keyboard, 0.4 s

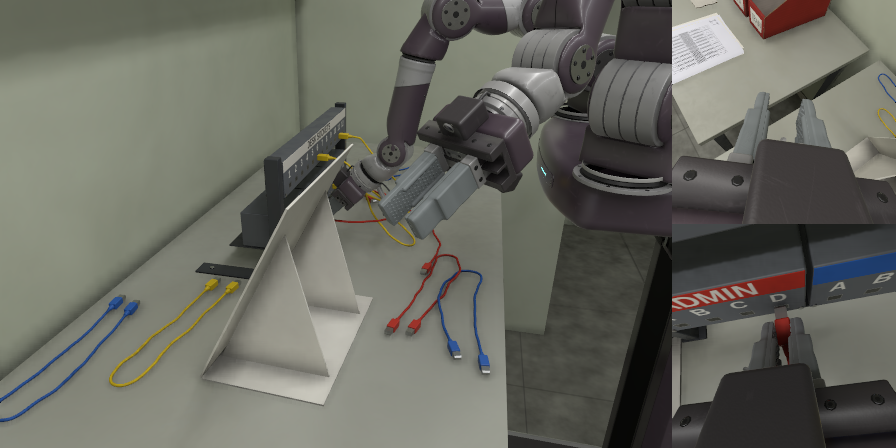R -35 474 1094, -68 71 19, 27 -1 96, 14. L 64 199 460, -70 53 -48, -56 1 83, 29. Base. Camera 563, 0 41 91, 100 1 0

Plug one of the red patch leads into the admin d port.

R> a4 w1 x14 L> d1 s1
